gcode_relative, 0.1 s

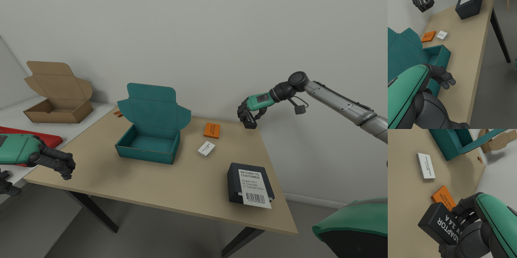R 539 -461 136, 30 -16 -94, 36 93 -4, 41, tips 15 19 124, 21 74 125, 4 74 125, -12 74 122, -28 70 109. L 418 213 167, 0 0 -100, -20 98 0, 69, tips 15 -5 124, 24 -89 125, 7 -89 125, -10 -40 66, -22 -39 60. Base. Head -21 29. Camera 166 -32 455, 72 -31 -62, -35 -94 6

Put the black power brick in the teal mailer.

T1 G91 G1 X-5.0 Y22.7 Z0.3 A0.1 B0.2 C-0.2 S26.0
T2 G91 G1 X0.0 Y0.0 Z0.0 A0.0 B0.0 C0.0 S69.3
